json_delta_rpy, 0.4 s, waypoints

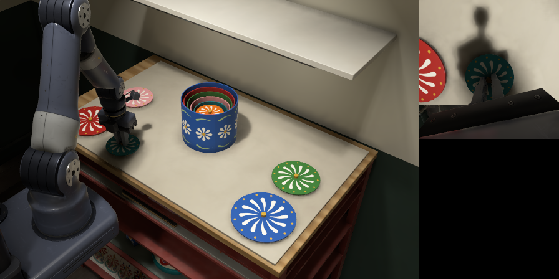R 402 149 32, 9 3 -100, 26 -97 -1, 13. Base. Camera -368 -825 1038, 60 48 -64, 62 -78 0

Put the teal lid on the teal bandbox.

{"arm": {"position": {"x": 4.4, "y": -0.6, "z": 15.9}, "grip": 0.07}}
